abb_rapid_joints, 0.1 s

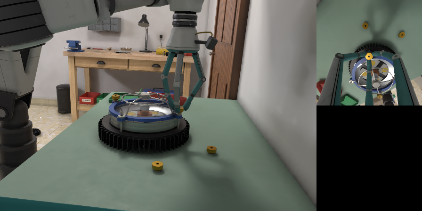R joints 102 48 -79 99 95 -104 -148, 633 -257 102, 0 0 -100, -94 -34 0, 19, tips 0 -16 199, 13 9 199, -14 8 199. Torso joints 253. Base. Camera 612 -910 294, -5 96 -28, 100 7 4
MoveAbsJ [101.8,47.6,-78.9,98.9,94.9,-103.7,-147.8], vmax, fine, tool0;
g_MoveTo 19.3;
Set_thumb [0.0,-16.1,198.9];
Set_index [13.3,8.5,199.3];
Set_middle [-14.2,7.9,199.3];
Set_torso [252.9];
Set_base [0.0,0.0,0.0];

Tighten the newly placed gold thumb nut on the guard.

MoveAbsJ [101.8,47.5,-78.9,98.8,95.0,-103.8,-147.3], vmax, fine, tool0;
g_MoveTo 3.1;
Set_thumb [0.0,-0.4,193.1];
Set_index [-7.4,-4.4,190.4];
Set_middle [6.4,-3.1,190.5];
